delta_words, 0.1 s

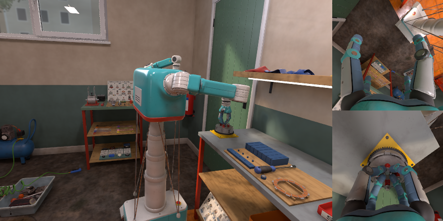R 430 384 1223, 0 100 0, -22 0 97, 16, tips 0 -14 123, 15 0 123, 0 15 123, -15 0 123. L 89 152 1601, 0 100 0, 36 0 -93, 126, tips 0 73 123, 73 0 123, 0 -73 123, -73 0 123. Base. Camera 482, 1 24 97, 100 -3 0

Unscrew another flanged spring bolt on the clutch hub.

R down 3 near 1 ccw 7 close 7t500504500i497500500m500496500r503500500 L right 0 B500500500
